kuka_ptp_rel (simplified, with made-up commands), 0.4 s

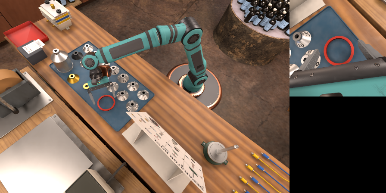R joints 14 24 79 40 83 78, 890 -55 58, 10 63 -77, 99 -15 0, 110. Base. Camera 961 377 874, -31 -35 -88, -84 53 8

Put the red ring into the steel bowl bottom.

PTP_REL {A1 -0.08, A2 0.15, A3 1.12, A4 0.03, A5 -0.85, A6 -1.11}
GRIP(110.0)
